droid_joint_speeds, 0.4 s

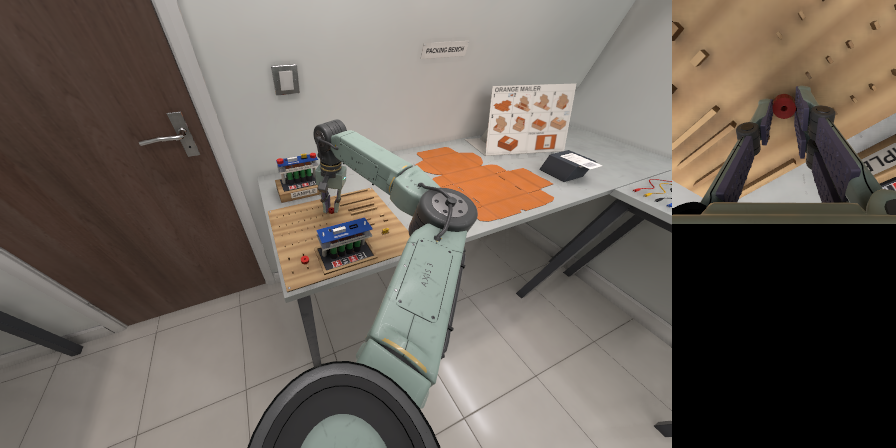R joints 32 95 -86 76 -86 95 -122, 830 65 26, 1 0 -100, 24 97 0, 22. Torso joints 590. Base. Head 4 44. Camera 238 6 518, 72 5 -70, 7 -100 0

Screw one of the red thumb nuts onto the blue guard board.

[0.00, 0.01, 0.01, -0.01, 0.01, 0.01, 0.00, 0.89, 0.000, 0.000, 0.000, 0.000, 0.00, 0.00]
